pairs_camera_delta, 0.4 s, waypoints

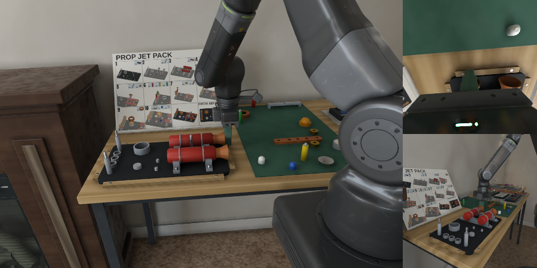R 84 23 828, 5 89 46, 6 45 -89, 0. Camera 1229, -4 -89 -45

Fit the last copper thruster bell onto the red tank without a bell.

position x=-9 y=+0 z=+1 rotation rx=+0.0 ry=-0.1 rz=+0.0
